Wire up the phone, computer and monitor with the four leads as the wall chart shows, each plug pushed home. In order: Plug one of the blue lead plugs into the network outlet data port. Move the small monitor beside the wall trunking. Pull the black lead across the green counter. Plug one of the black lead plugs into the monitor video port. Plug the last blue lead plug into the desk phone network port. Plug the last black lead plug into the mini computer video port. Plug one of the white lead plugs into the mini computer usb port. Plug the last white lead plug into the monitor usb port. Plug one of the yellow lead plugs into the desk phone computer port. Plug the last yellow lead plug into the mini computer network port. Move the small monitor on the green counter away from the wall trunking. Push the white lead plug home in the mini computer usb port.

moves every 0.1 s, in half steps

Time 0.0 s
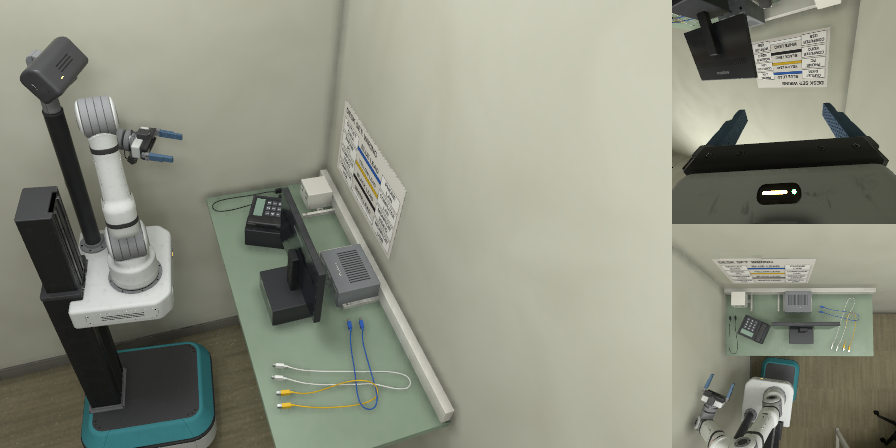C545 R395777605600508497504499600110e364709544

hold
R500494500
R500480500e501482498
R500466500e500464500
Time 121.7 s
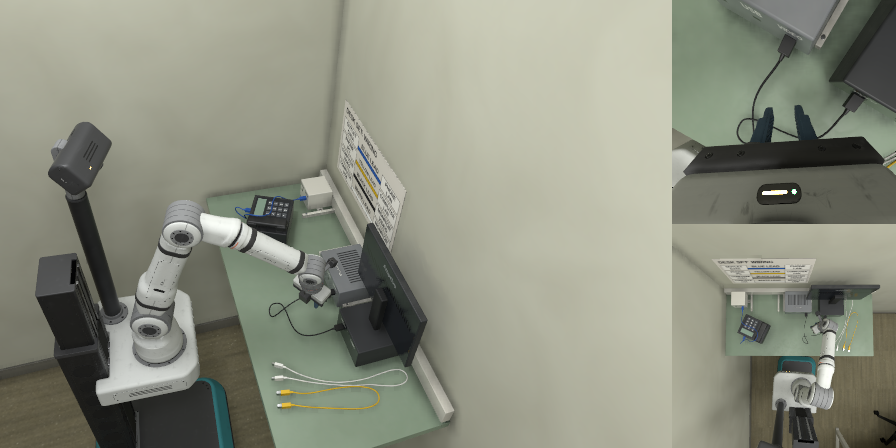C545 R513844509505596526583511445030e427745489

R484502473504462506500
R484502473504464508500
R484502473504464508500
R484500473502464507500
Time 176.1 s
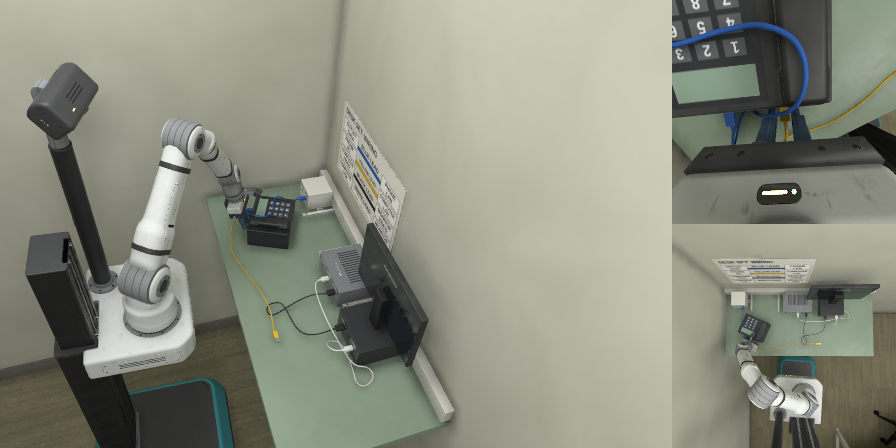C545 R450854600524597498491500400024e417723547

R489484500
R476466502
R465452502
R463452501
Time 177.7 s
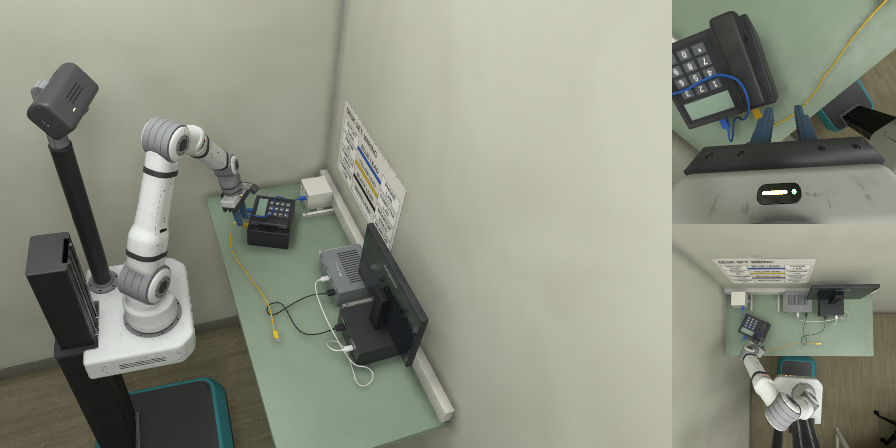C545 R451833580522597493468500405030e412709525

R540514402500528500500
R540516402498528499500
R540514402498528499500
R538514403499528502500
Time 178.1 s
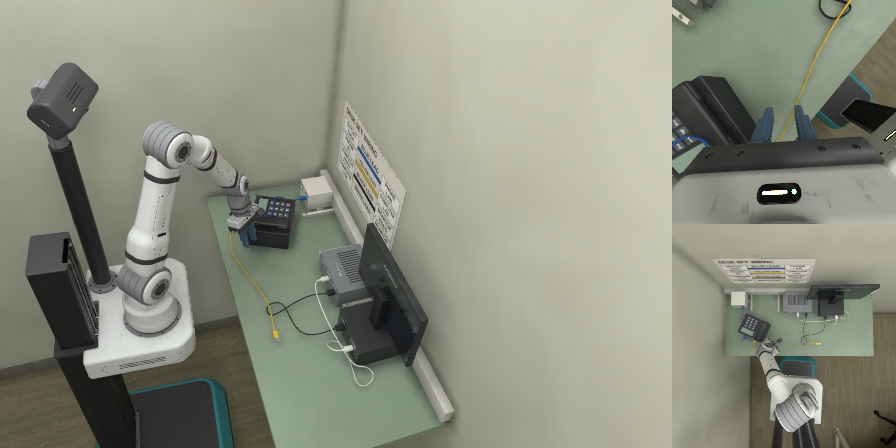C545 R459837558520597488449500414030e416707517

R540514404500526500500
R540514402500526500500
R538514403500528500500
R538514403500528500500
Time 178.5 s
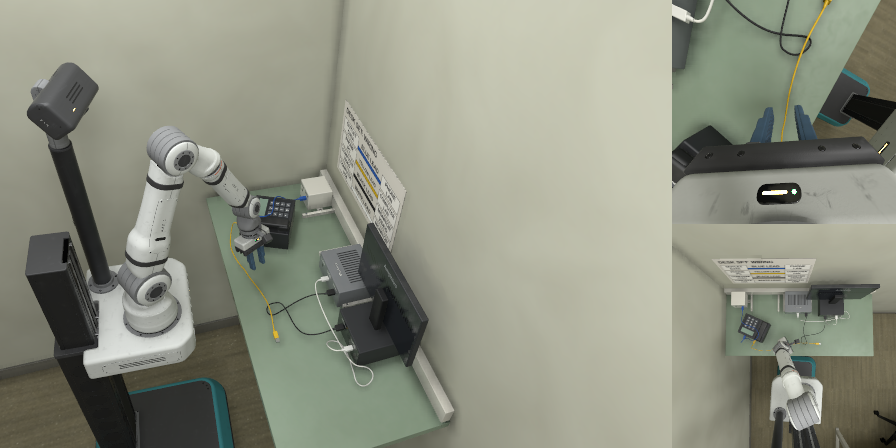C545 R468840537516598486432500426030e420706510

R540514402498528499500
R540516402498528499500
R540516404500526500500
R540514404500526500500
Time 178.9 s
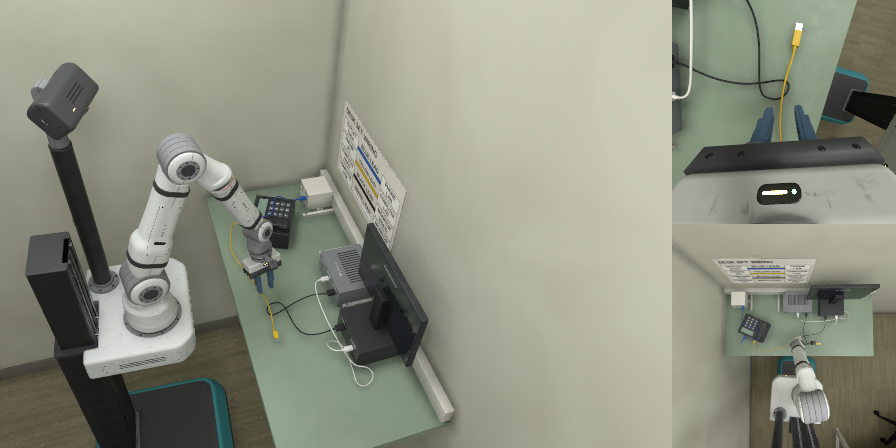C545 R477843516512598483418500442030e427706503

R540514404498528499500
R539520406498528499500
R536526413500524500500
R528536436500518500500
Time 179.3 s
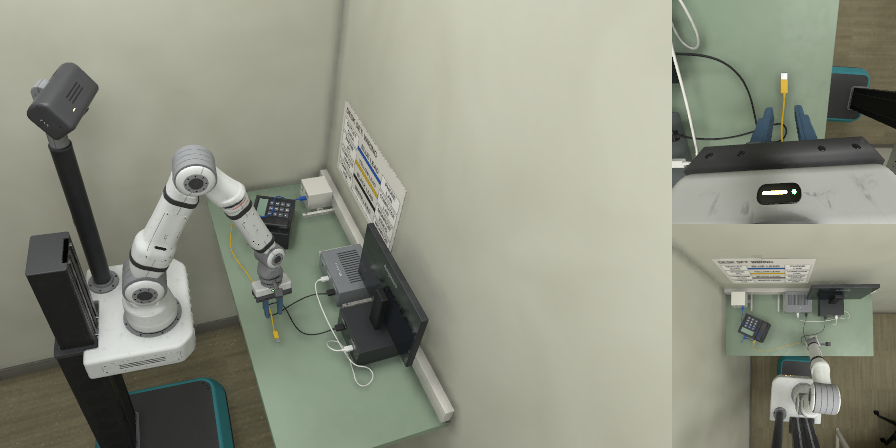C545 R485848495508598482408500460030e436709496

R518540462498510499500
R510526484498504499500
R504508495
hold
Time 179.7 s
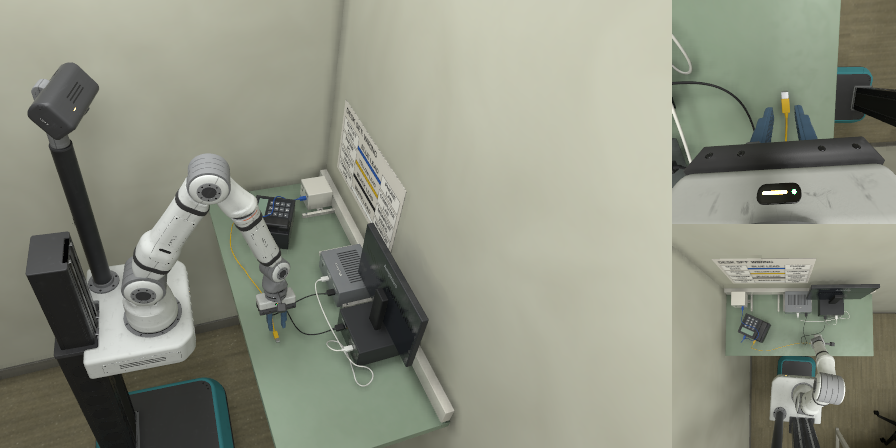C545 R487853490507598481407500464030e443712494

hold
R499520502498502499492
R497538501
R498542499500502500500
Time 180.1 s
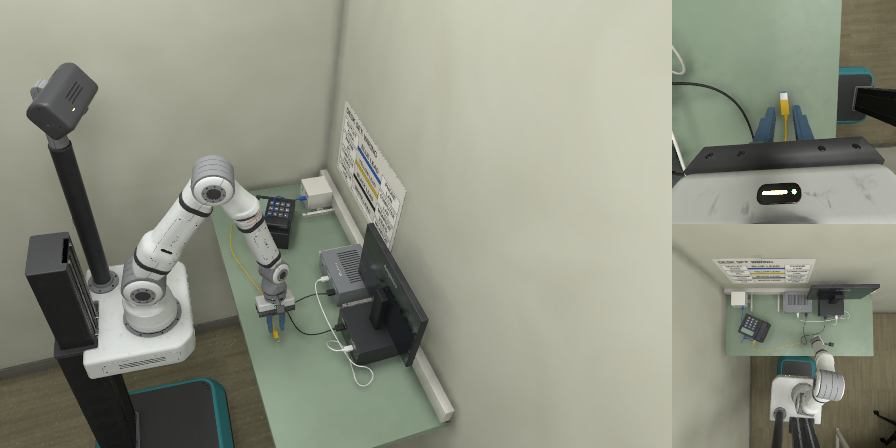C545 R487858490507598480406500465021e447714496

R500534500501502498500
R498526499501502498500
R498520499
R500512500
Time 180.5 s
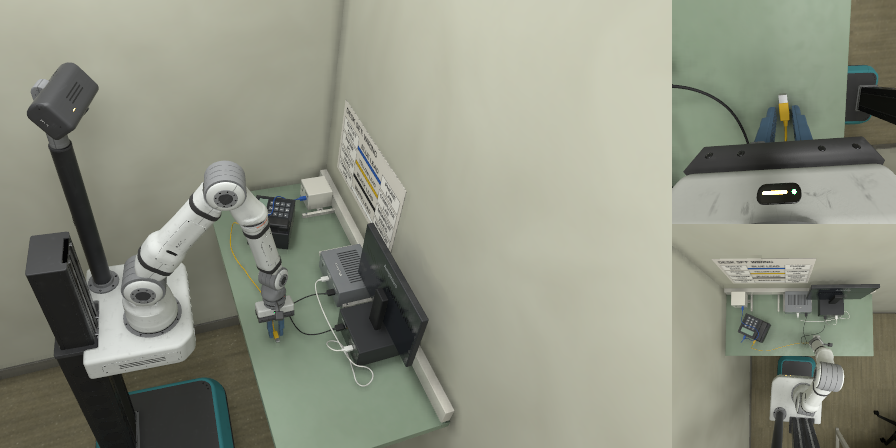C545 R487864490507598480406500466022e453718496

hold
hold
R500498500
R500498500500500500497
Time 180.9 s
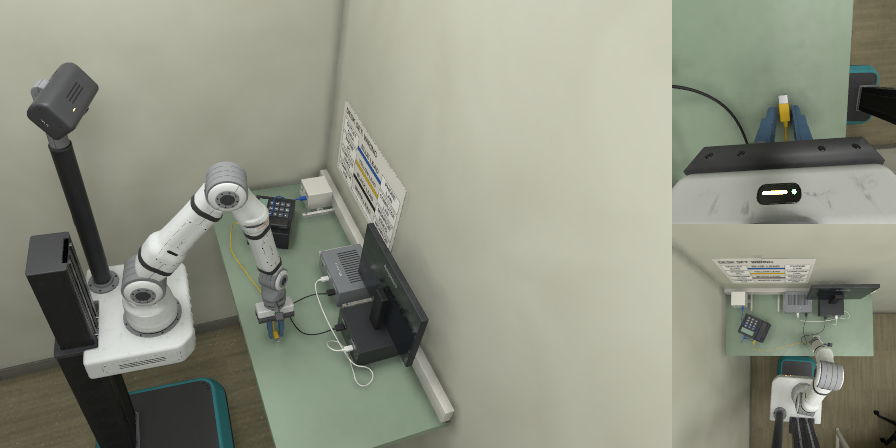C545 R487864490507598480406500467022e453719497

R500498500500500500496
R500500500
R500500500500500500497
hold
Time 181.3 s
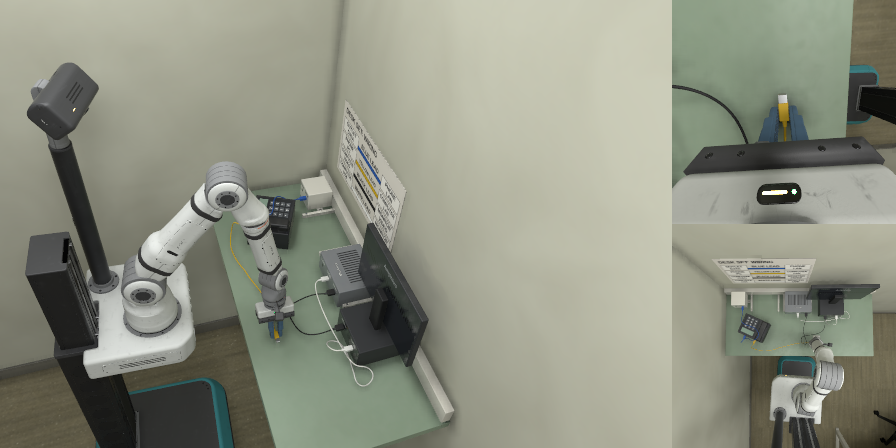C545 R487864490507598480406500467015e453719497

R500500500500500500497
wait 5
R500502500
R500504500
hold
hold
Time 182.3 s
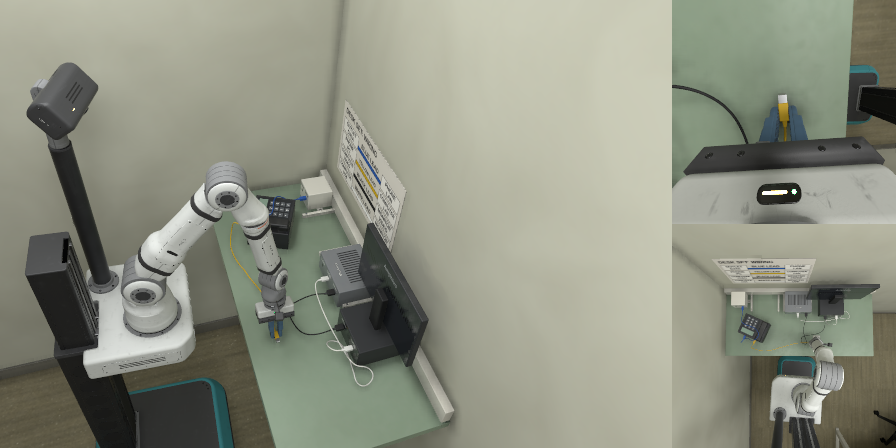C545 R487864490507598480406500466013e453719497

R500504500500500500495
R500500500
R500474504500492500495
R500444511500484500500
R498430529500474500500
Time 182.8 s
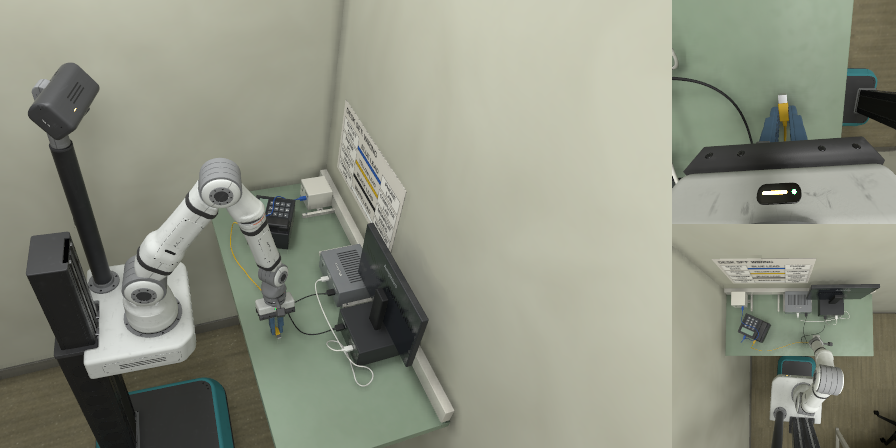C545 R487858491509598481408501461013e447715496

R498432546499466502500
R499440559499462502500
R501448566502462501500
R500456570502462501500
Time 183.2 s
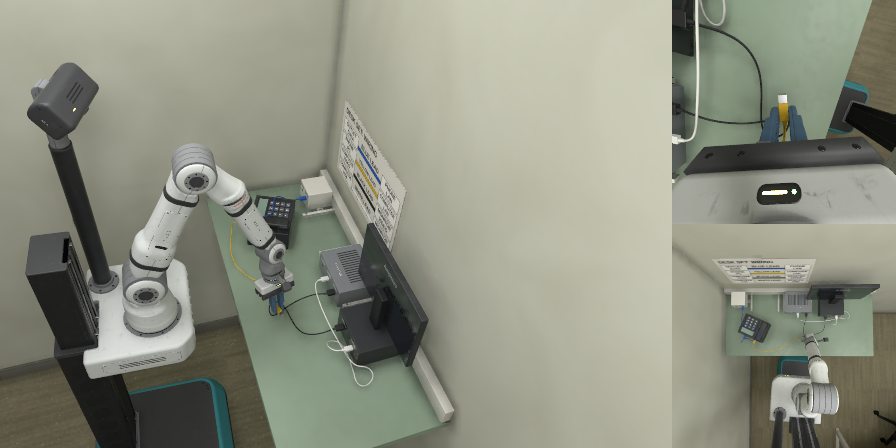C545 R487845503514598483422500437013e433708498

R500462575500462500500
R503472580500462500500
R503478584502462501500
R505488585501462503500
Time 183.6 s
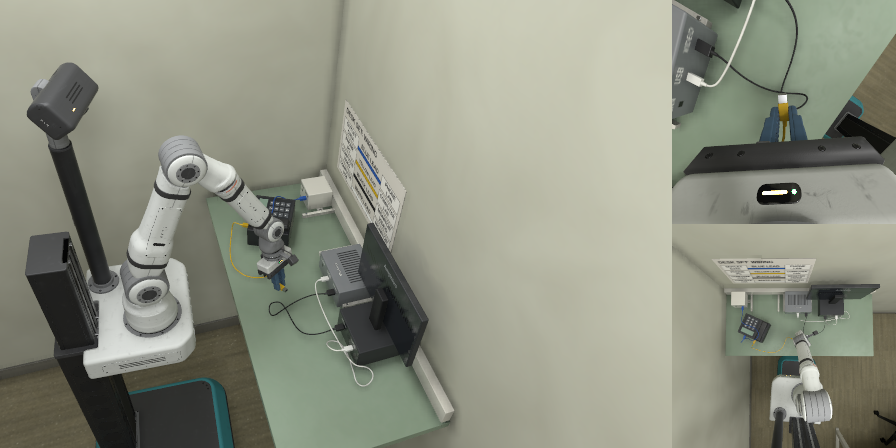C545 R487838521518598488443500418013e427706502

R506496588500462500500
R506502588500462500500
R504504587502462501500
R505506585502462501500
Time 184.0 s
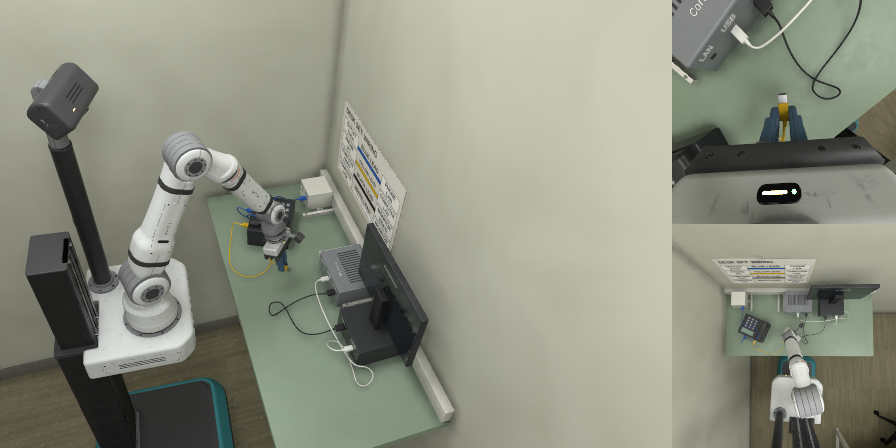C545 R488838540520598493470500405013e429708510

R509508584502462501500
R517516581502462501500
R528522570500462500500
R543530529500462500500
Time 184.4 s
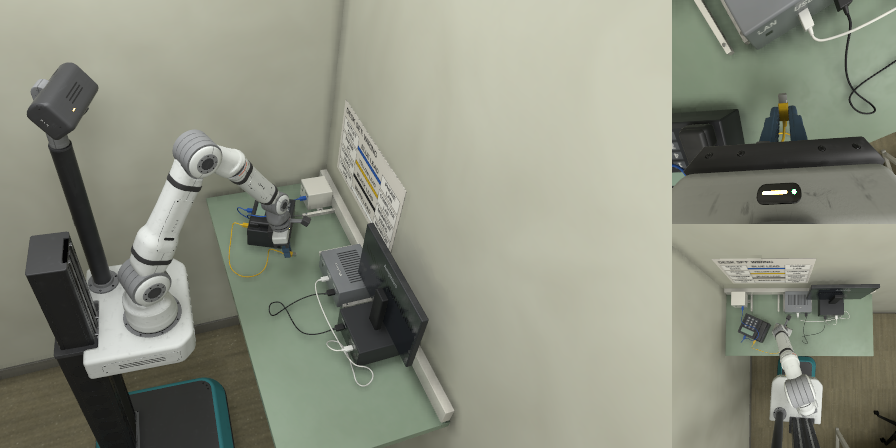C545 R492841557521598499498500400013e434713519

R556536487502462501500
R562540470502462501500
R564542477500464500500
R559540496500472500500
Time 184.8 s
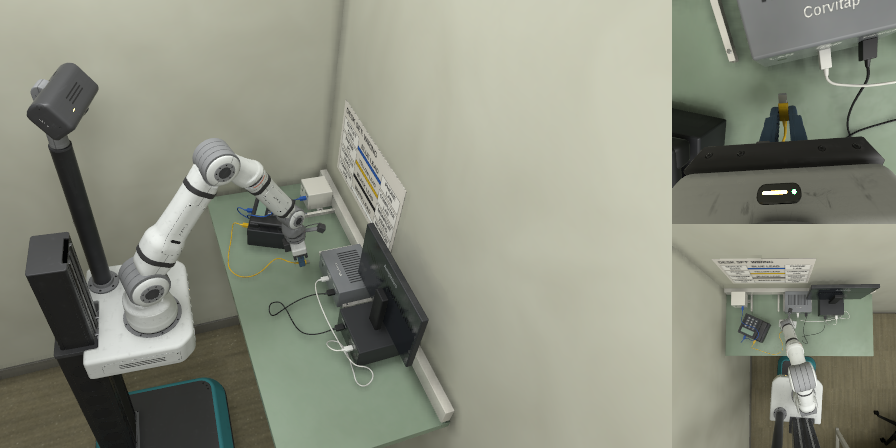C545 R505850554520598506526500404013e445719519

R550534508501482498500
R530518507501490498500
R509504503
hold
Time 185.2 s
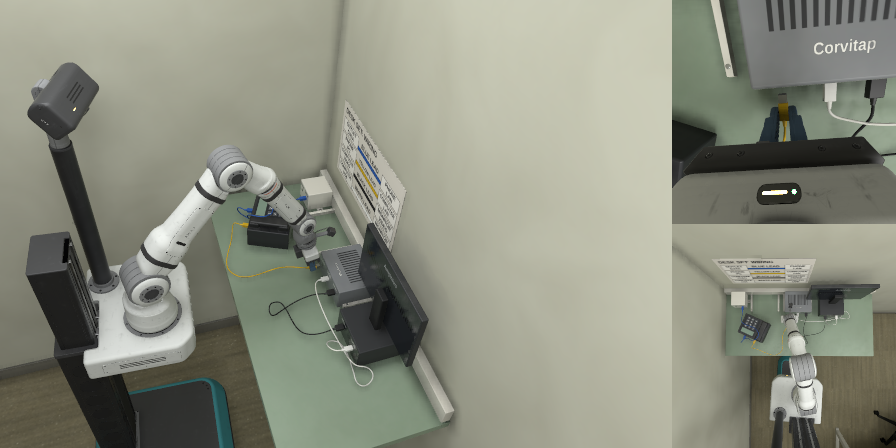C545 R512855555520598508535500406013e451724520

R498500499
hold
hold
R509500499499502502500
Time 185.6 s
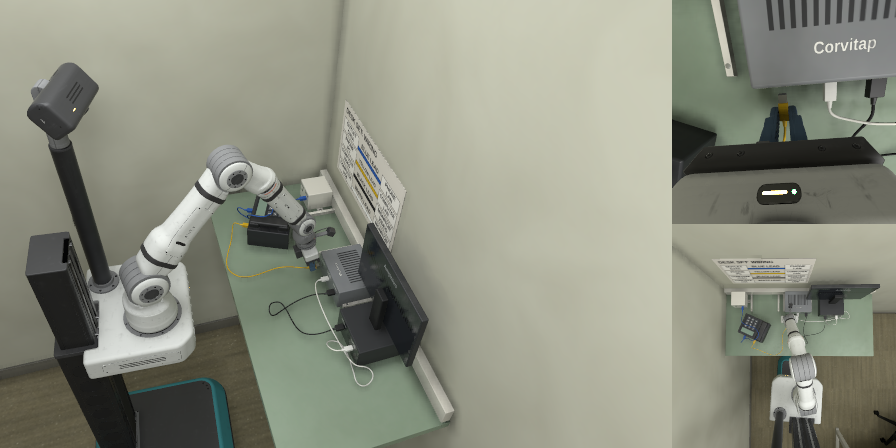C545 R512855555520598508535500406013e451724520

R517502500
R516502502
R511498504
R509498503
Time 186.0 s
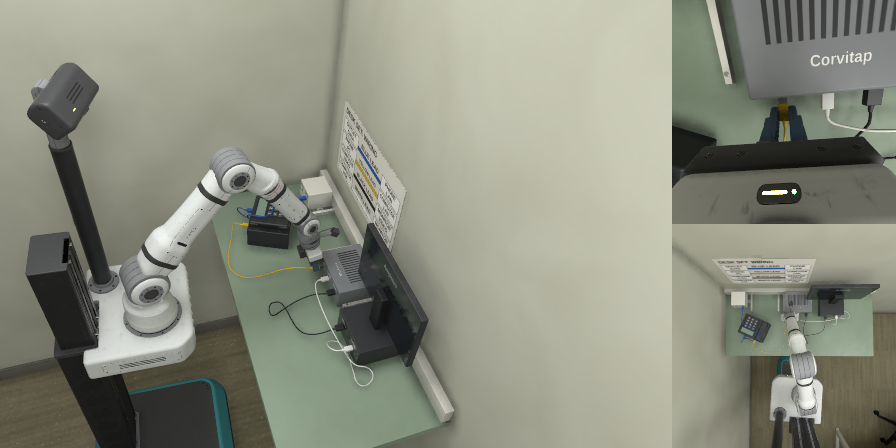C545 R515855555519598507534500406013e453725521

R511502504
R509504503
hold
hold
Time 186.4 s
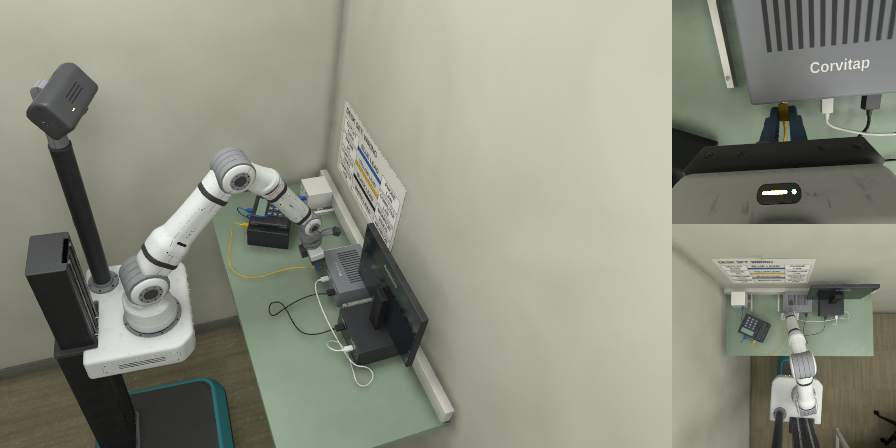C545 R516855556519598507534500406013e454726521

R508502503500500500490
R513502505
R519502507499500502500
R523502508499500504500
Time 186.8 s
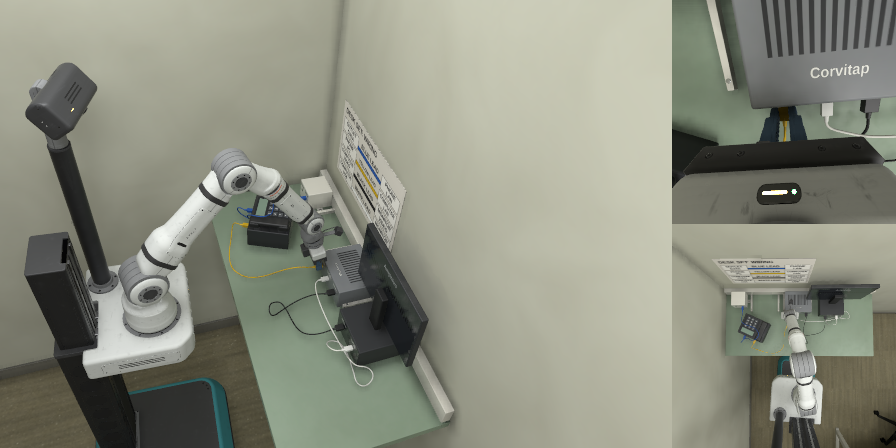C545 R518854556518598506534500406013e455727521

R521502508
hold
hold
R506500502
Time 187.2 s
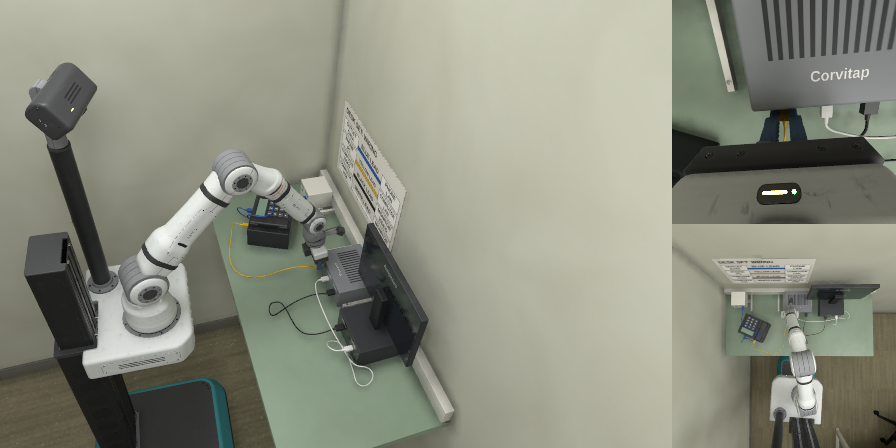C545 R518854556516599506534500406013e456728521

R498500499
R496498499
hold
R496498499
hold
R496498499500500500517
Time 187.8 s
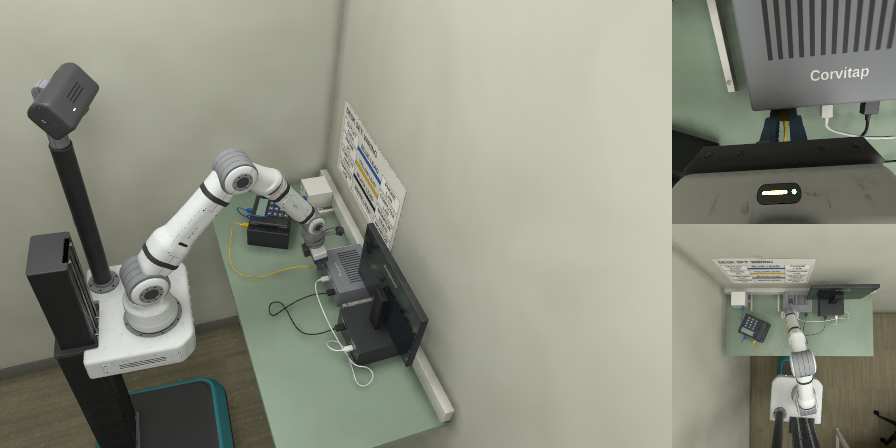C545 R518854556517598506534500406013e455727521

R498498499
R500498500
R502500501
R500498500
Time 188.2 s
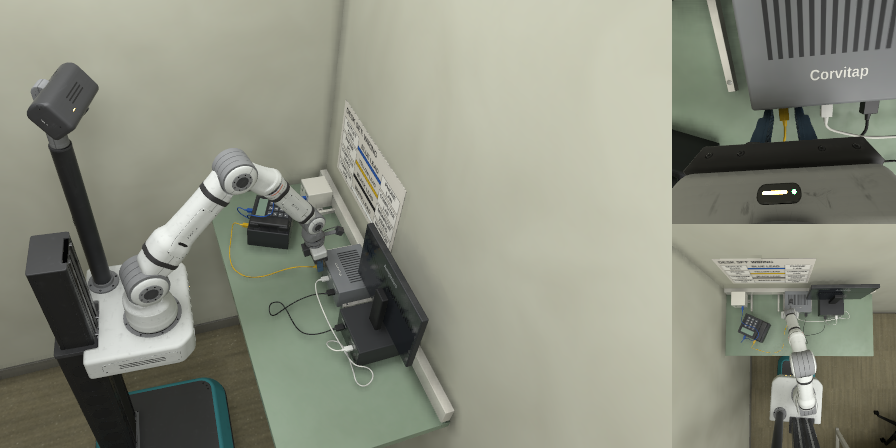C545 R518854556517598506534500406030e455727521

R491482497
R479466492
R468454488
R464450487
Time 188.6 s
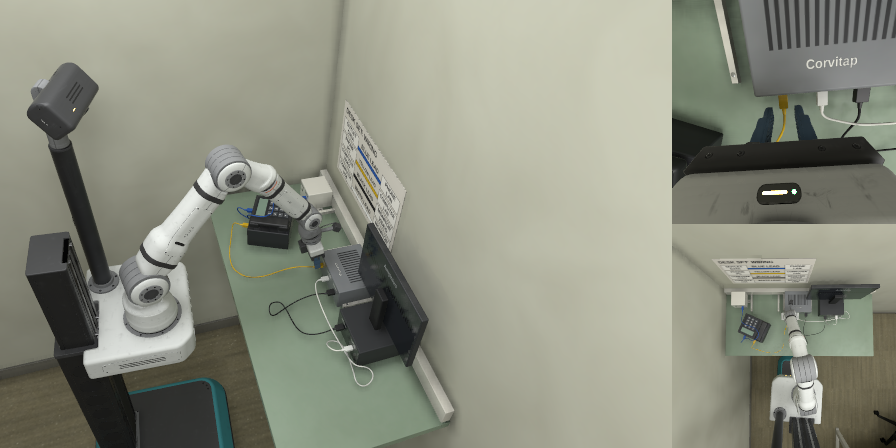C545 R514848555518598507534500406030e450722519

R476468491
hold
hold
hold
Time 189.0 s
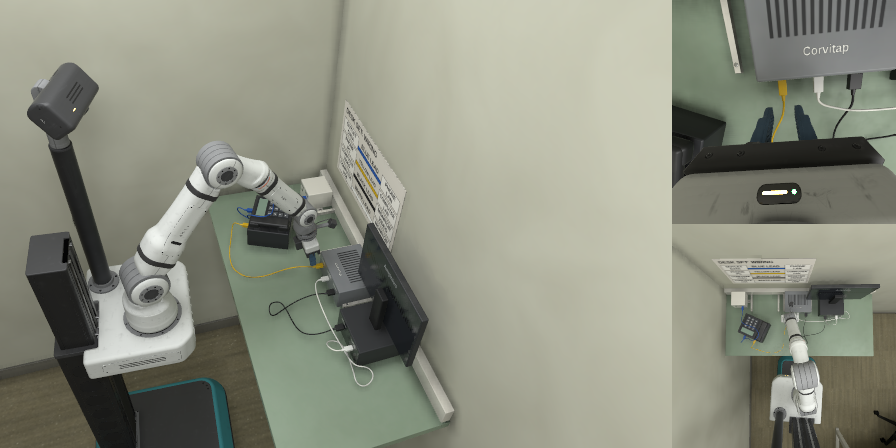C545 R511844554517598506534500406030e446719517

R501464498500508500530
R505432493501516498500
R514414484501526498500
R525410473499534497500
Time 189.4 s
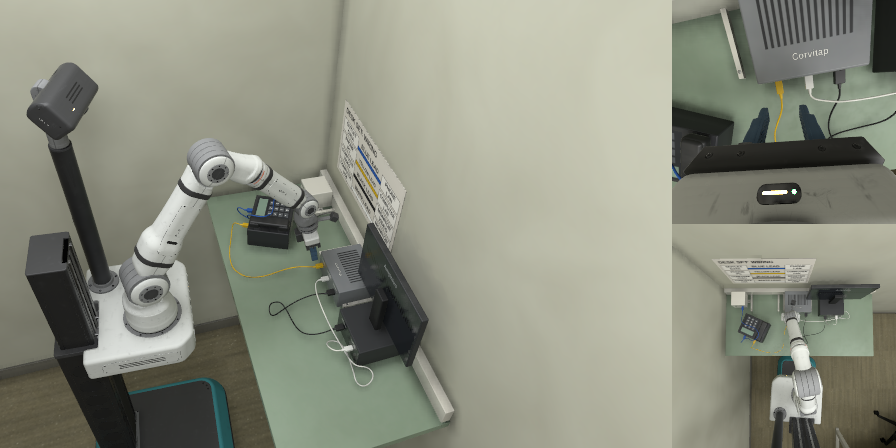C545 R512832552519598505523500403047e440714513

R537414463499538497500
R544418456500538496500
R548422452500538496500
R550426450499538497500
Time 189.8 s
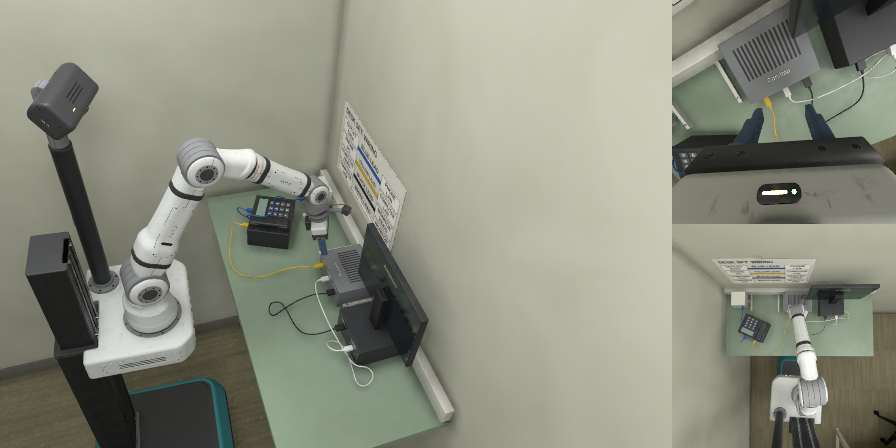C545 R521814543522598499495500400060e436711507

R550426450499538497500
R551426448500538496500
R551426448500538496500
R550428450499538497500
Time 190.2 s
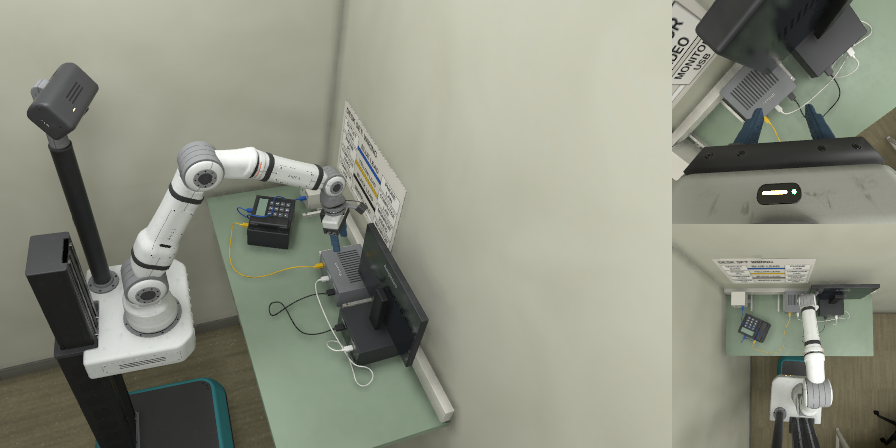C545 R533797532523597492466501406060e438710503

R550428450497538497500
R548428450497538497500
R548426450497536497500
R548426450497538497500
